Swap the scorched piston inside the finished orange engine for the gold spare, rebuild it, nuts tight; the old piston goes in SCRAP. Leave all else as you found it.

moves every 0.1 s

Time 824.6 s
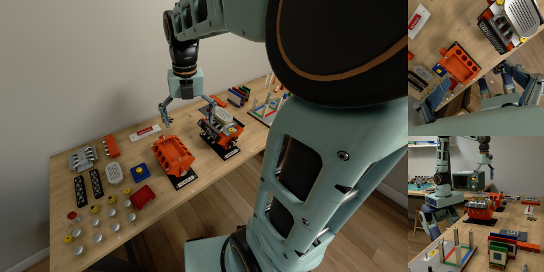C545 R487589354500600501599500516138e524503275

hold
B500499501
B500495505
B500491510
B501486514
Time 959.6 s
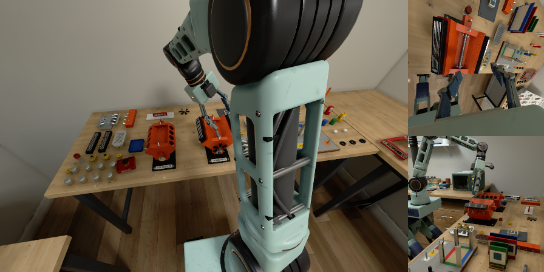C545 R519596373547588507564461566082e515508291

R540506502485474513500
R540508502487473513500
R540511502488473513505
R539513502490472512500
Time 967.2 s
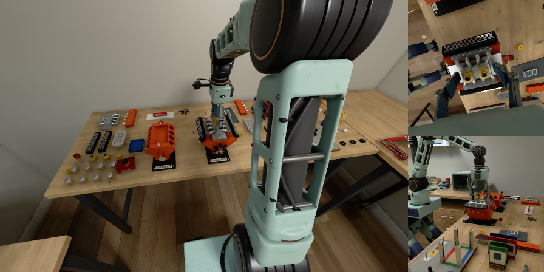C545 R513608380500600500484500599092e526509298

R500483500
R503479502500500500487
R509477506
R522483513500500500474
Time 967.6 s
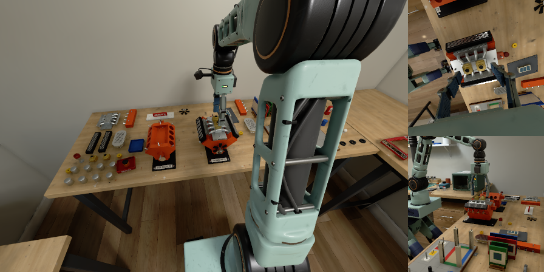C545 R516599382500600500484500599077e527509297

R537495522
R547509528500500500482e508512525
R550521529
R547532528500500500480
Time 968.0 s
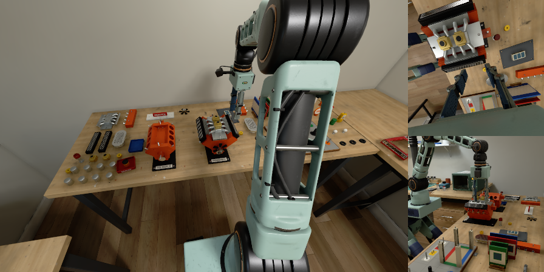C545 R536604393500600500484500599051e531513307

R541542524
R532551519501501500480
R521556513
R512552507501500499500
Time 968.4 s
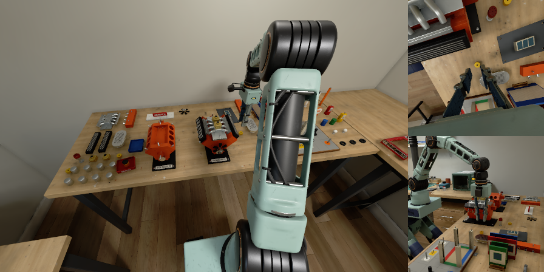C545 R549627401499600499484501599027e537523320

R505542503
R501525500
R500512499
R500504500
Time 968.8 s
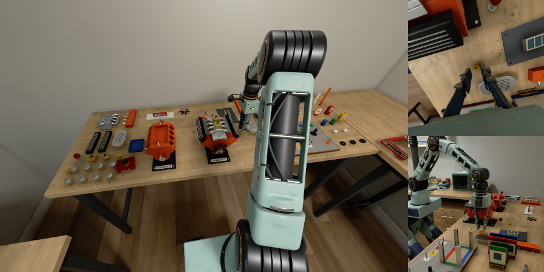C545 R550636401500600500484500599027e538527324

hold
hold
hold
R499505500
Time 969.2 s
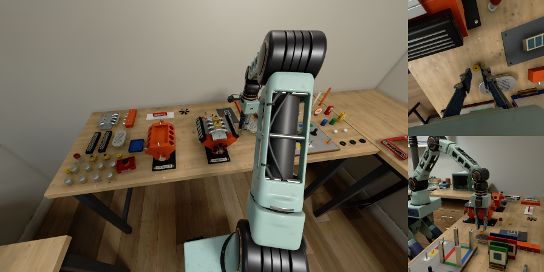C545 R550637401500600500484500599027e538527324

R500510500
R500513500
R500512500
R500507500
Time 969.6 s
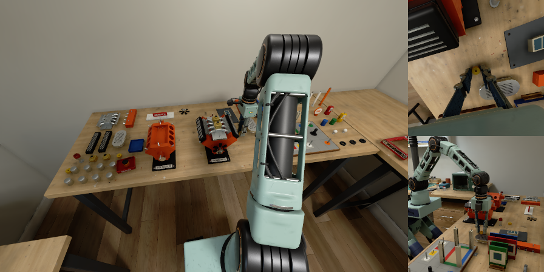C545 R550642401500600500484500599027e538529326

hold
hold
R500500501500500500485
hold
hold
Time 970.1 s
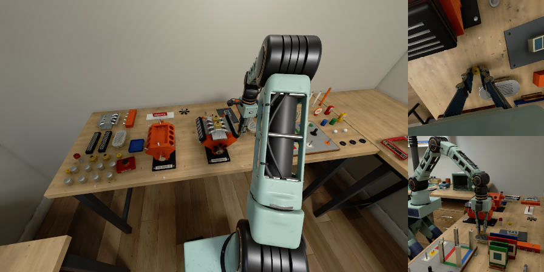C545 R550642402500600500484500599020e538529326

hold
hold
hold
R500500499500500500490
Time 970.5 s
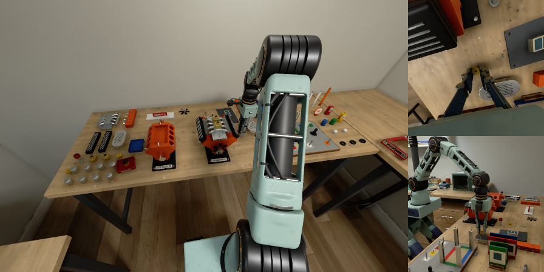C545 R550642402500600500484500599019e538529326

hold
R500500500
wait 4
R500496500
R500490500
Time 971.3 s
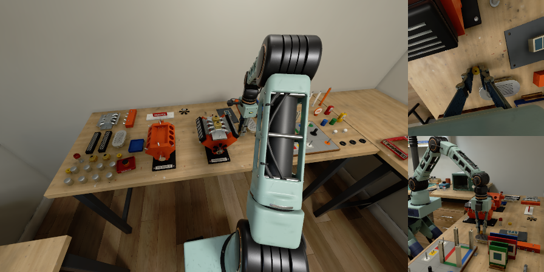C545 R550642401500600500484500599019e538529326

R499477499500498500500
R497464497500495500500
R494452493500488500500
R490448489500481500500
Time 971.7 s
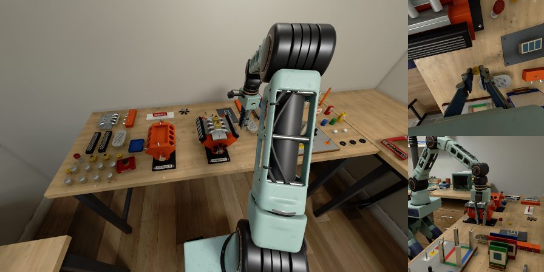C545 R549627400500600500475500597019e538523319

R485450484499476501500
R481457479499474501500
R478463475499472500500
R474467471500470500500
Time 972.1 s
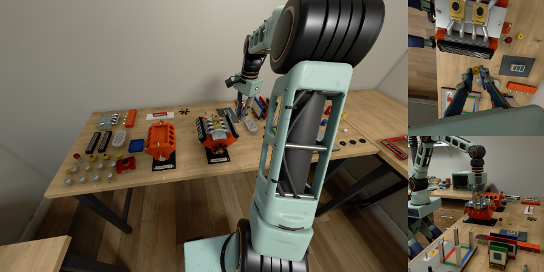C545 R540607391500600500439500580019e536513306

R472474468499470500500
R470478466499470501500
R467482464499472501500
R466487462499475500500
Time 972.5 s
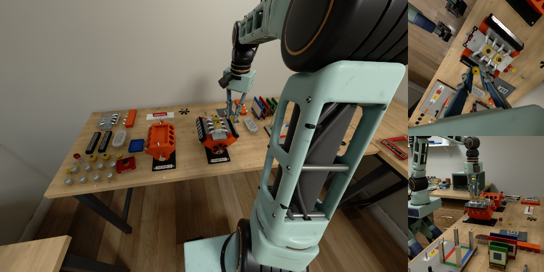C545 R527597376500600501411500545019e532506290

R470500466499481500500
R476512473499487501500
R485521483499492501500
R492524492500496501500
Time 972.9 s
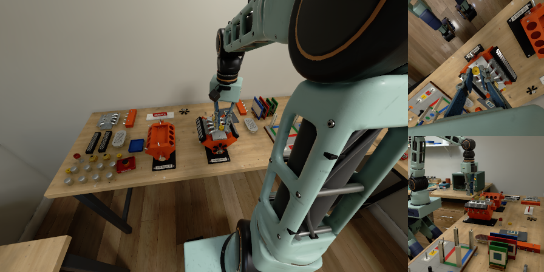C545 R517601364500600500403500524019e530504282

R498517498
R500507500500500500500
hold
hold
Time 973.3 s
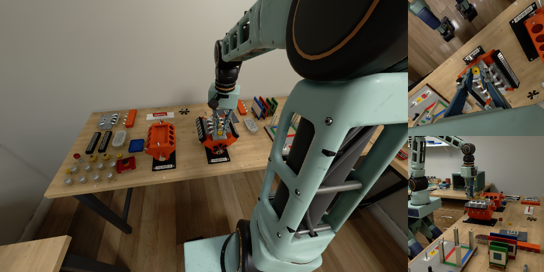C545 R516605363500600500403500523019e530504282

hold
R500502500
R500504500
R500505500
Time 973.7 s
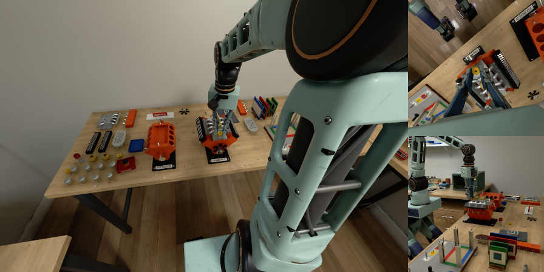C545 R516606363500600500403500523019e530504283

R501506500
R501506500
R500499500
hold
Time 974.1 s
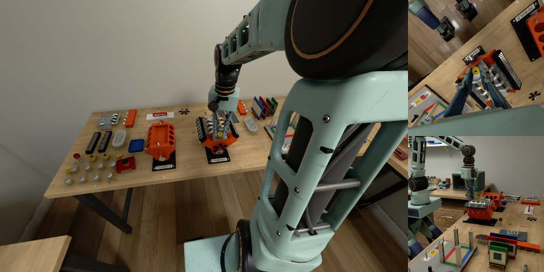C545 R516607363500600500403500523019e530504283

hold
R500500500
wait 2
R500501501
R501502501
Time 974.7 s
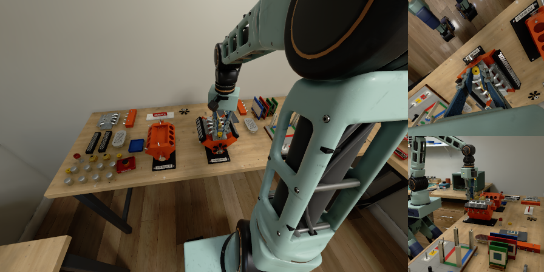C545 R516607363500600500403500523019e530504283

hold
R501500500
R501500499
hold
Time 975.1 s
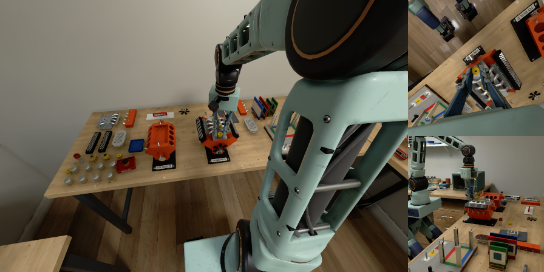C545 R516607363500600500403500523019e530504283

R500500499
R499500499
R498500499
R498500500
R499500501
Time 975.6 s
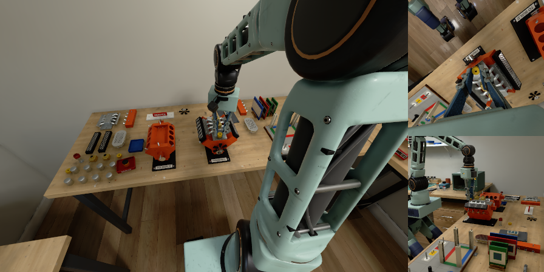C545 R516608363500600500403500523019e530504283

R499500502
R500500502
R501500501
hold
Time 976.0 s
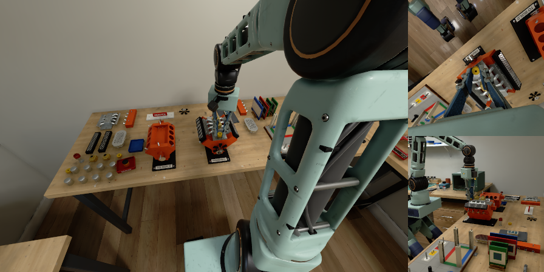C545 R516608363500600500403500523019e530504284

R500499500
hold
hold
hold
R500502500
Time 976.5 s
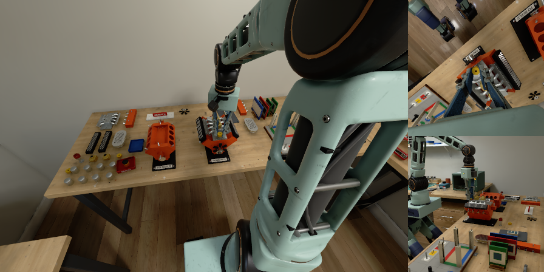C545 R516607363500600500403500523019e530504283

R500504500
R500506500
R500505500
R500500500
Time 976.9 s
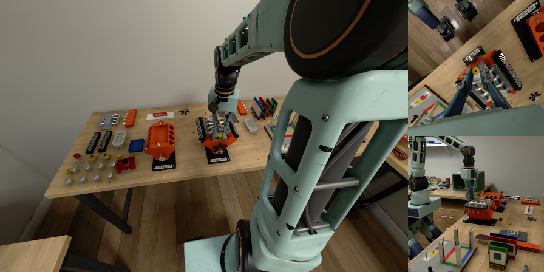C545 R516609363500600500403500523019e530504284

hold
hold
hold
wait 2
R500500500500518500500
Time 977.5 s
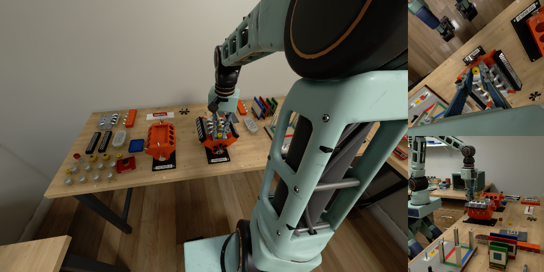C545 R516608363500600500403500523019e530504284

R500501500500538500500
R500501500500549500500
R500501500500554499500
R500501500500558499500
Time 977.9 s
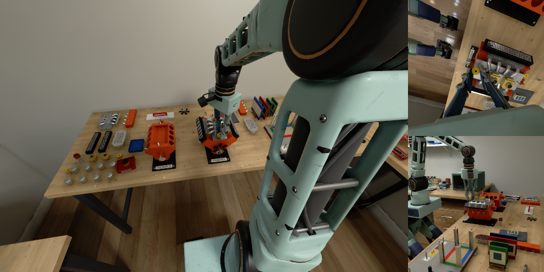C545 R516609363500600500440500580019e529504283

R499501501500558500500
R499501501500558500500
R499501501500558499500
R499501501499558499500
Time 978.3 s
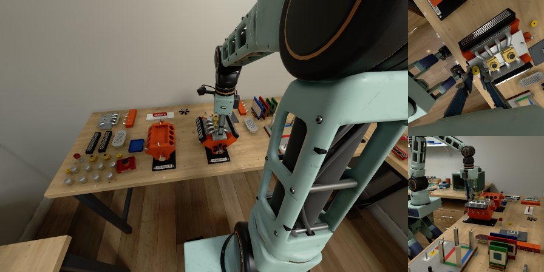C545 R516609363500600500523500597019e528504283

R499501501500558500500
R500501501500558500500
R500501502500558500500
R500501502500558499500
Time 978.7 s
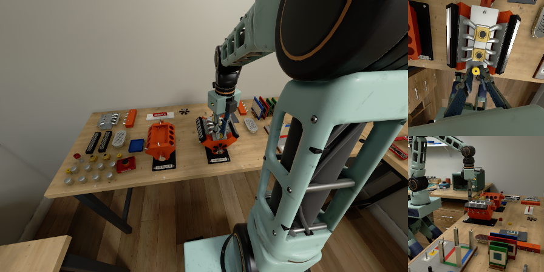C545 R516609363500600500590500544019e528504283

R500501502500558499500
R500501502500558499500
R500501502501558499500
R500501502501559499500
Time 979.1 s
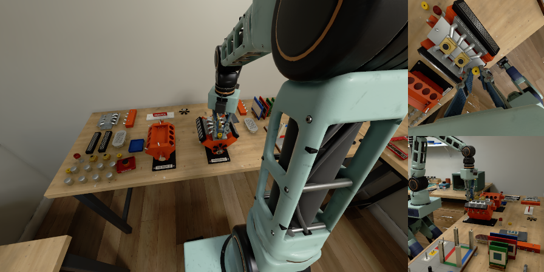C545 R516609363500600500591500459019e527504283

R500501502500558499500
R501501502500558499500
R501501501500558499500
R501501501500558499500
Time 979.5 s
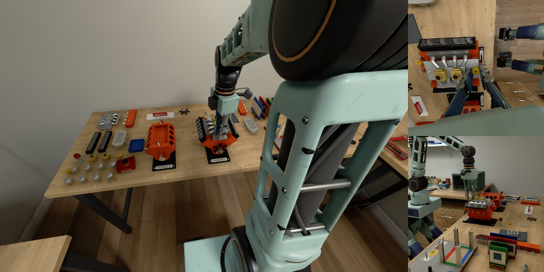C545 R516609363499600500527500404019e526504283

R501501501500558499500
R501501501500558499500
R501501501500556499500
R501501501500551499500
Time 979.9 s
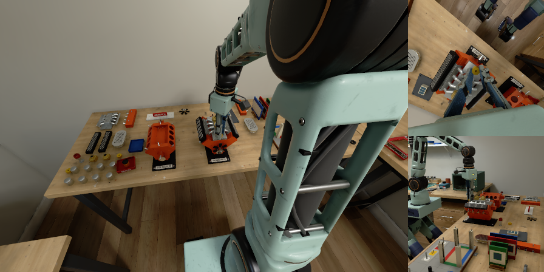C545 R516609363499600500443500418019e525504283

R501501501499543499510
R501501501499526499507
hold
hold
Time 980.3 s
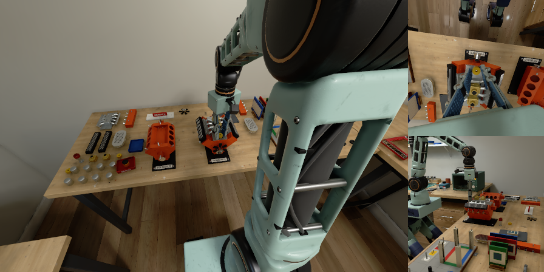C545 R516609363500600500415500448026e525504283

R499498499500498500500
R499490500500490500500
R500482500501479500500
R500486500500463500500
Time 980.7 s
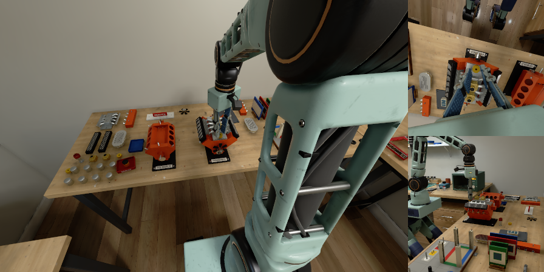C545 R516605363500600500424500435026e525504282

R500495500500450500500
R500500500500445501500
R501500500500444501500
R500500500500443500500
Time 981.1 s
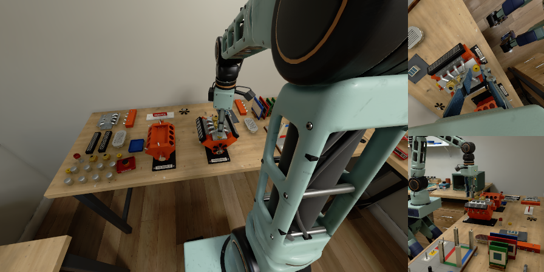C545 R516603363500600500494500400026e526504281

R500501500500443500500
R500500500500444500500
R500500500500444501500
R499500500500444501500
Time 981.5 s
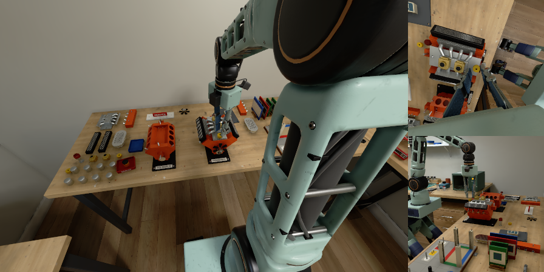C545 R516604363500600500571500430026e526504281

R500500500500443500500
R500500500500444500500
R501500500500444500500
R500500500500444500500
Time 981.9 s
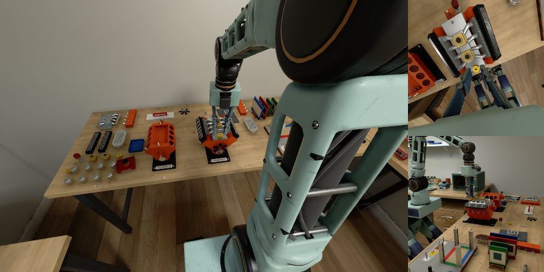C545 R516604363500600500600500508026e527504281

R500500500500444500500
R500500500500443501500
R500500500499444501500
R500500500500443500500
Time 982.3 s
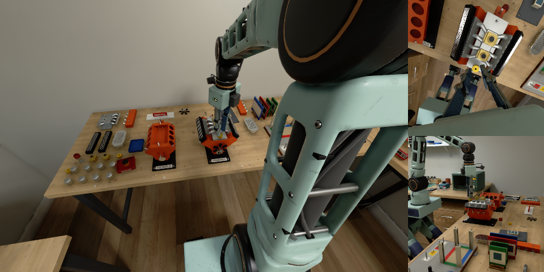C545 R516604363500600500559500581026e527504282

R499500500500444500500
R500500499500443500500
R500500500500444501500
R501500500500443501500
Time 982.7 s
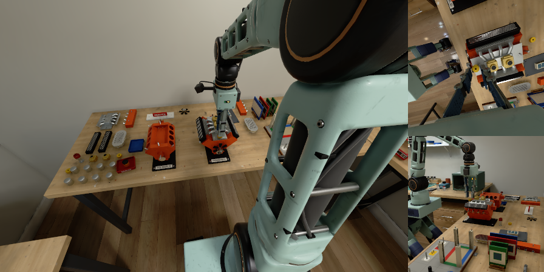C545 R516604363500600500478500598026e528504282

R500500500500443500500
R500500500500444500500
R500502500500447501500
R500510500500457501500
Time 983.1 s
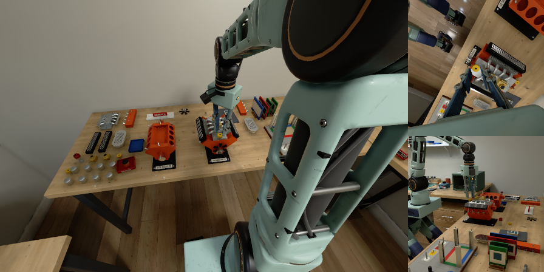C545 R516604363500600500412500548026e529504282

R500517500500472500485
R500513500500485500500
hold
R500501500
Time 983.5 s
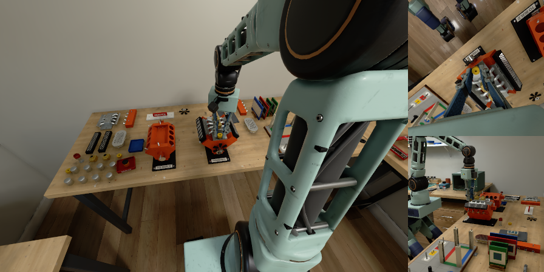C545 R516608363500600500403500523020e529504284

hold
hold
hold
hold
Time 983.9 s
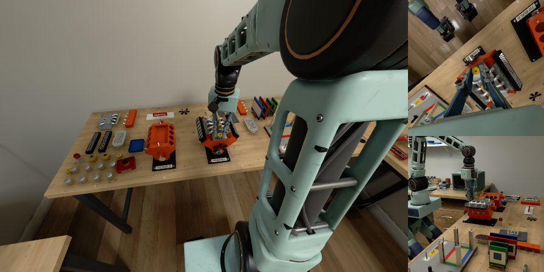C545 R516608363500600500403500523019e529504284

R500501500500518500500
R500501500500538500500
R500501500500550499500
R500501500500556499500
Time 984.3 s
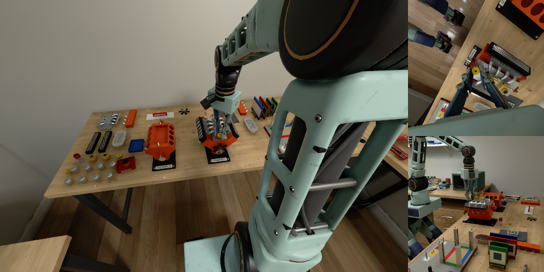C545 R516609363500600500424500565019e528504284

R500501500500558499500
R500501501500559499500
R499501501500559499500
R499501501500559500500
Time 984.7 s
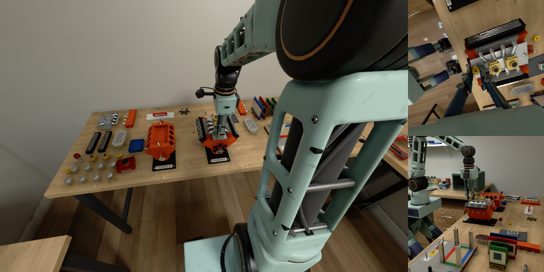C545 R516609363500600500501500600019e528504283

R499501501500558500500
R499501501500559499500
R499501501500559499500
R500501501500559500500
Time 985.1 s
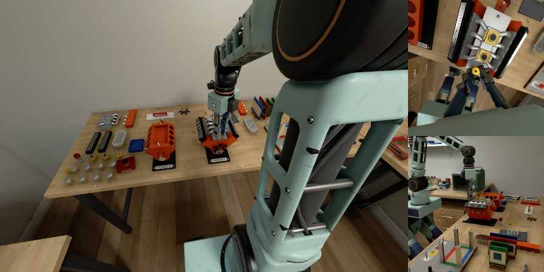C545 R516609363500600500577500563019e527504283

R500501502501559500500
R500501502500559499500
R500501502500559499500
R500501502501558499500
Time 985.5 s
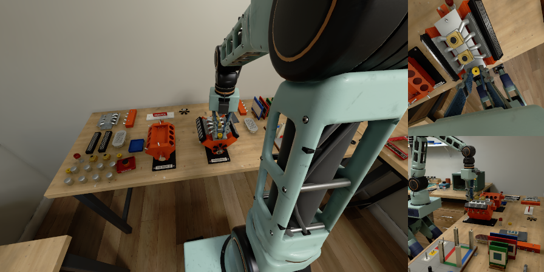C545 R516609363500600499598500481019e526504284

R500501502501559499500
R500501502500559499500
R501501502500560499500
R501501501500560499500
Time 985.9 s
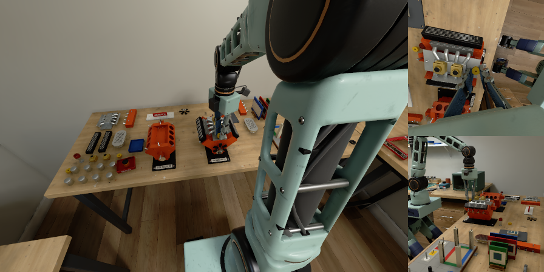C545 R516609363500600500548500412019e525504283

R501501501500559499500
R501501501500559499500
R501501501500559499500
R501501501500557499500
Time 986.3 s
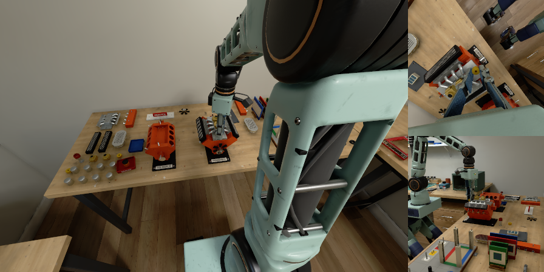C545 R516609363499600500463500407019e524504283

R501501501500553499500
R501501501500545499510
R501501500500526499507
R500500500500509499500
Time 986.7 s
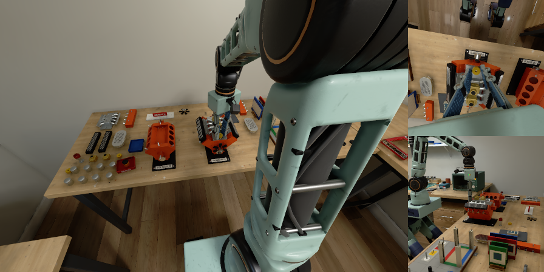C545 R516609363500600500416500446027e524504283

hold
R500498501500498500500
R500490501500490500500
R500483500500479500500
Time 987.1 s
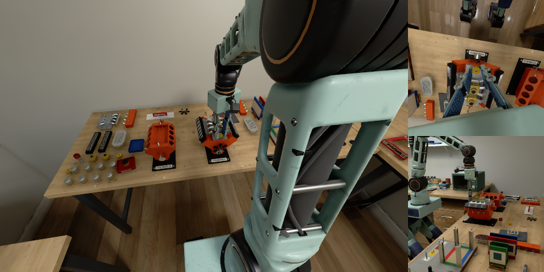C545 R516607363500600500418500442027e524504282

R500487499500463500500
R500495500500450501500
R500500500500445501500
R500500500500444501500
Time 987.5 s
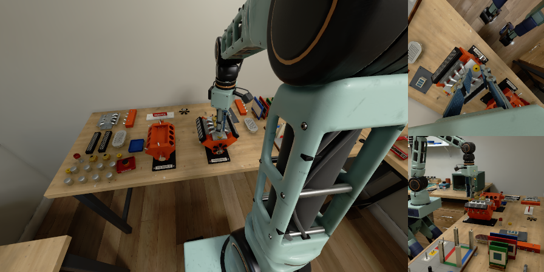C545 R516604363500600500472500404027e525504281

R500500500500443500500
R500500500500444500500
R500500500500443500500
R500500500500444501500
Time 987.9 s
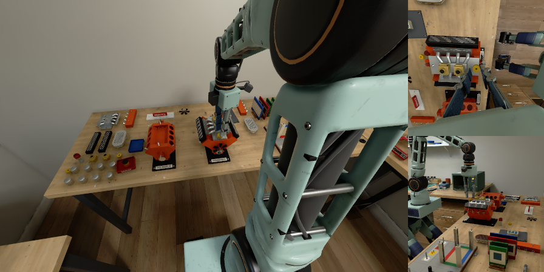C545 R516604363500600500555500417027e526504281

R500500500500444501500
R500500500500444500500
R500500500500443500500
R500500500500443500500
